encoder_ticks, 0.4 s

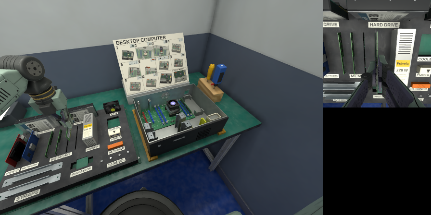R joints -75 103 80 97 76 98 -25, 688 215 98, 1 0 -100, 1 -100 0, 2. Torso joints 613. Base. Camera 233 -29 513, 67 -26 -69, -36 -93 0
1191,3221,2958,3156,2911,3159,1767,2,613,0,0,2048

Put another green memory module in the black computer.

1274,3252,2929,3214,2866,3165,1616,0,613,0,0,2048
